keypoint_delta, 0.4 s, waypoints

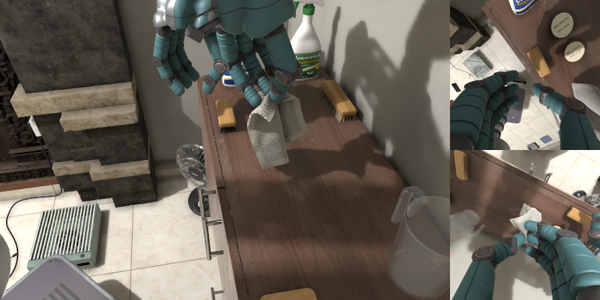R 77 394 611, 26 97 1, -52 13 84, 2, tips 0 -14 230, 37 11 233, 0 16 235, -37 11 233. L -89 486 794, 0 100 0, 89 0 -45, 33, tips 0 33 232, 37 -27 235, 0 -28 234, -37 -28 234. Camera 631, -2 67 74, 100 4 0

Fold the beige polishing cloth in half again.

R501497509484505506497501502t500504498i500500500m500494498r500500500 L483493496499499512502499486t500495498i500503499m500502499r500503499
